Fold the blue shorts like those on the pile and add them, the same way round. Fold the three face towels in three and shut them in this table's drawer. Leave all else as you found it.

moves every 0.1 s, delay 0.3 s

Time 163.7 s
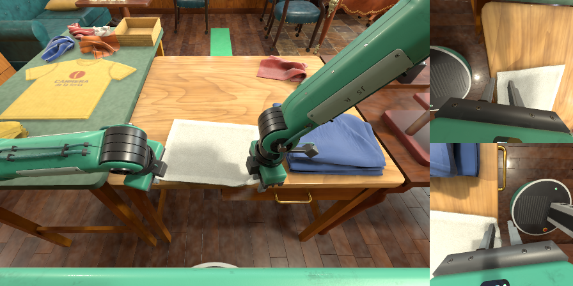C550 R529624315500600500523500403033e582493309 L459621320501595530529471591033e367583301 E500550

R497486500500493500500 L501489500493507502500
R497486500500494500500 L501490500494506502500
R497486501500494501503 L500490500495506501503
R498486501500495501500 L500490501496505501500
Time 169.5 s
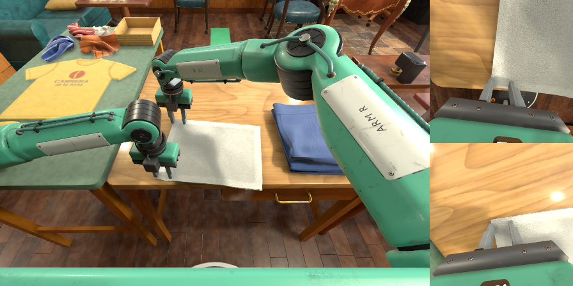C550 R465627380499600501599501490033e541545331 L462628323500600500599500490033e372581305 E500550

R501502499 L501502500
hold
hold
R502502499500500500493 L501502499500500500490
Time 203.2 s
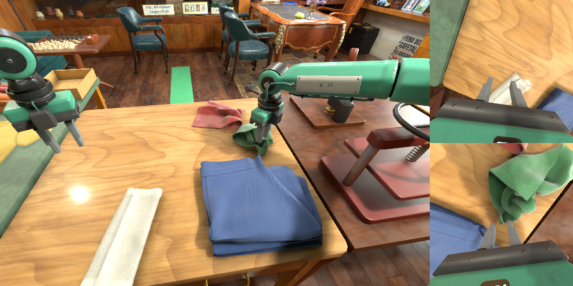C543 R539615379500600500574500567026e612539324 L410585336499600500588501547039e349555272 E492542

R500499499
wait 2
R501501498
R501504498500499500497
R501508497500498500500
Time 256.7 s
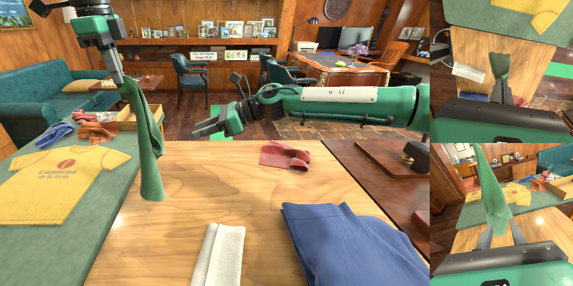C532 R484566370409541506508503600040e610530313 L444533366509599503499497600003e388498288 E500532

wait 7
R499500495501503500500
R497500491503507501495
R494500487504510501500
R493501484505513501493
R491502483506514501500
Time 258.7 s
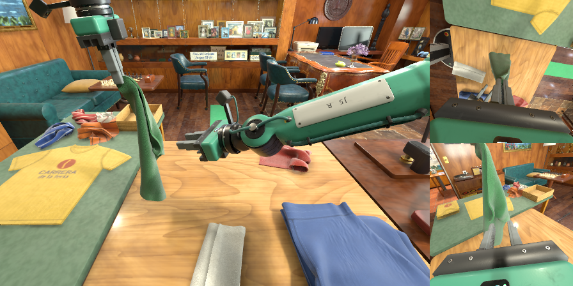C532 R475568359422531554553488584023e593502304 L444533366509600503499497600003e388498288 E500532

R485501496505514501497
R487501497505512501500
R491500498504509501500
R496500499
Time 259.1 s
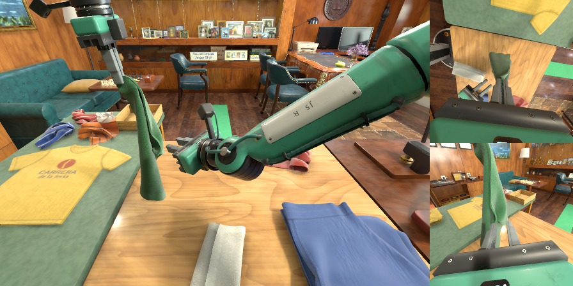C532 R470569358433526569568483572020e573493302 L444533366509599503499497600003e388498288 E500532

hold
hold
hold
hold
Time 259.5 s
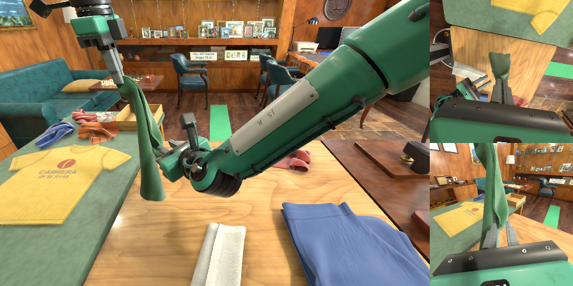C532 R466570358440522577575481563020e565493302 L444533366510599503499497600003e388498288 E500532

hold
hold
hold
hold
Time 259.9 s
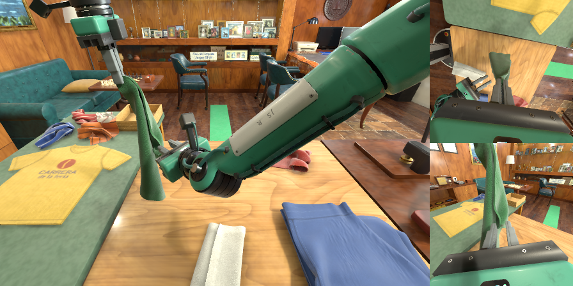C532 R466570357440522577575481564020e565493302 L444533366510599503499497600003e388498288 E500532

hold
hold
hold
hold
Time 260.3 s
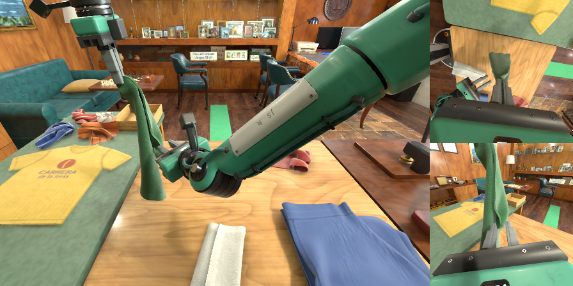C532 R466570357440522577575481564020e564493302 L444533366510599503499497600003e388498288 E500532

hold
hold
hold
hold
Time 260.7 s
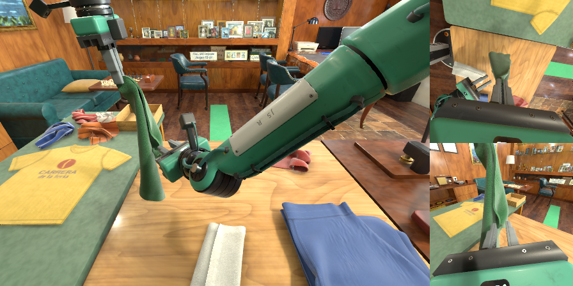C532 R466570357440522577575481564020e565493302 L444533366510599503499497600003e388498288 E500532

hold
hold
hold
R500500500500498500500
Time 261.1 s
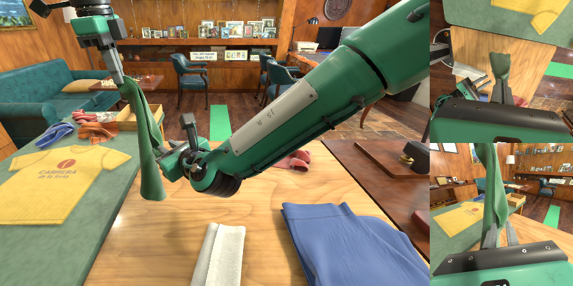C532 R466570357440522577575481564020e565493302 L444533366510599503499497600003e388498288 E500532

R499501502500496501497
R498502503500494501500
R496503504501492502500
R495503505501490502500
R494503505500490502500
R494502504500493501500
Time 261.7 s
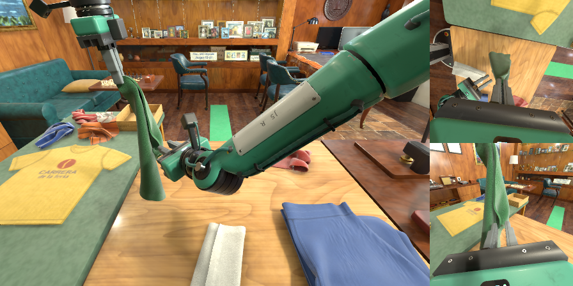C532 R465571359434521572569482570017e569497306 L444533366510599503499497600003e388498288 E500532

R495501504
R494501505500498500500
R493501505
R494501505
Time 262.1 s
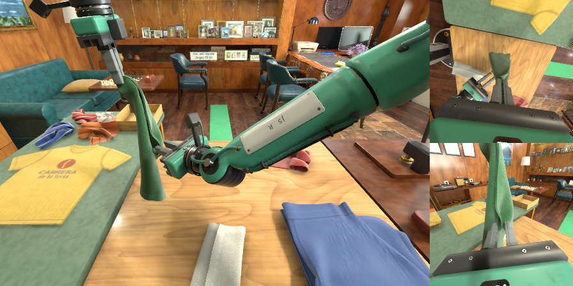C532 R462573361426520565562483576017e573503310 L444533366509599503499497600003e388498288 E500532

R494501505
R495500503
R497499502
hold
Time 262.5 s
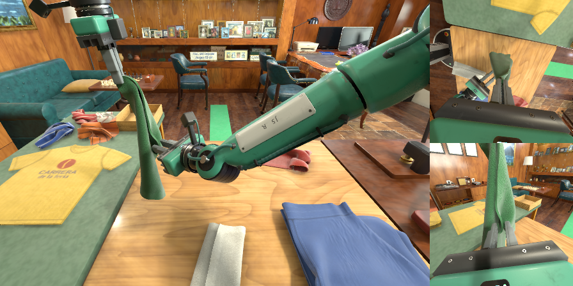C532 R459573364426520564561483577017e571505312 L444533366510599503499497600003e388498288 E500532

R500499499
hold
hold
hold
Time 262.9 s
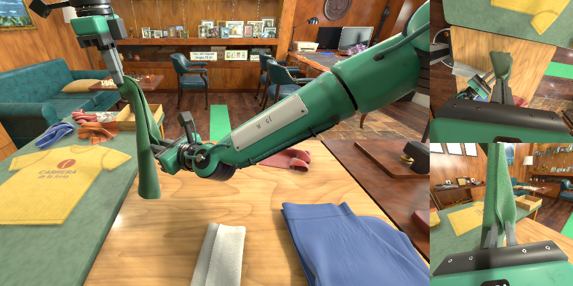C532 R458574365426520564561483577017e570506312 L444533366510599503499497600003e388498288 E500532

hold
hold
hold
hold
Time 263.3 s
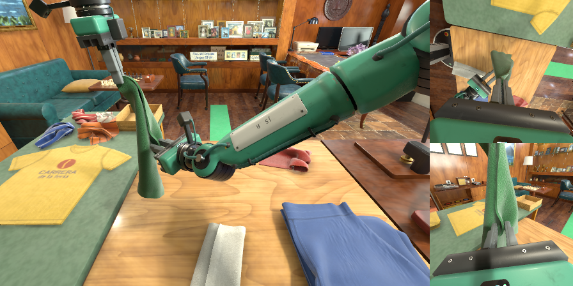C532 R457574365426520564561483577017e570506312 L444533366510599503499497600003e388498288 E500532

hold
hold
hold
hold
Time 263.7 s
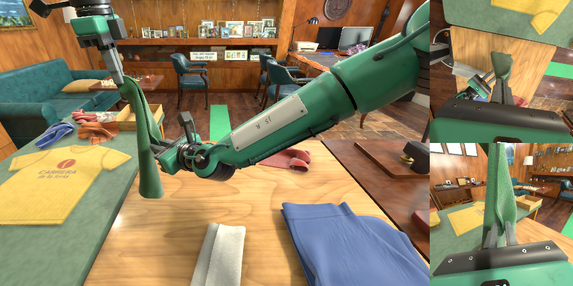C532 R457574365426520564561483577017e570506312 L444533366510599503499497600003e388498288 E500532

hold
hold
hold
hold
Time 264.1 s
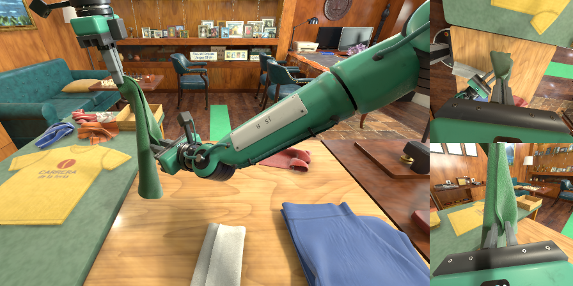C532 R457574365426520564561483577017e570506312 L444533366510599503499497600003e388498288 E500532

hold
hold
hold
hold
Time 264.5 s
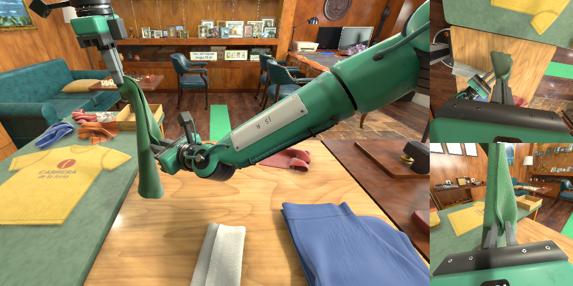C532 R457574365426520564561483577017e570506312 L444533366510599503499497600003e388498288 E500532

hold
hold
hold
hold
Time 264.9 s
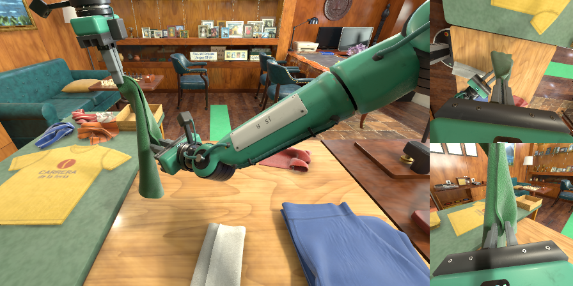C532 R457574365426520564561483577017e570506312 L444533366510599503499497600003e388498288 E500532

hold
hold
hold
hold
